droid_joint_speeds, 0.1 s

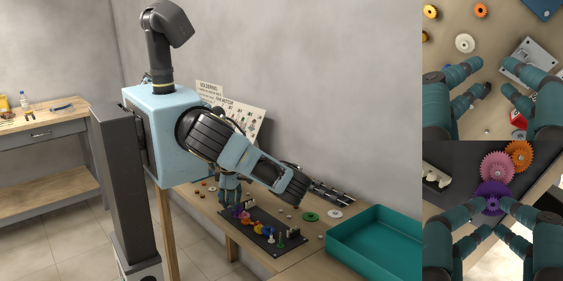R joints 50 12 -91 112 -130 95 58, 259 42 49, 0 0 -100, -77 -64 0, 12, tips 19 -14 131, 19 14 131, -19 9 130, -19 -9 130. L joints 96 77 -122 130 -107 69 97, 337 278 91, 0 0 -100, 76 65 0, 20, tips 18 18 131, 19 -18 131, -19 -18 131, -19 18 131. Torso joints 798. Base. Camera -249 -930 727, 39 85 -36, 89 -45 -8

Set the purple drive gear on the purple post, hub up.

[0.00, -0.01, -0.02, -0.03, 0.01, -0.02, -0.05, 1.00, 0.000, 0.000, 0.000, 0.000, 0.000, 0.000, 0.000, 0.000, 0.000, 0.000, 0.000, 0.000, 0.00, 0.00, 0.00, 0.00, 0.00, 0.00, 0.00, 0.82, 0.000, 0.000, 0.000, 0.000, 0.000, 0.000, 0.000, 0.000, 0.000, 0.000, 0.000, 0.000, 0.000, 0.000, 0.000, 0.00]
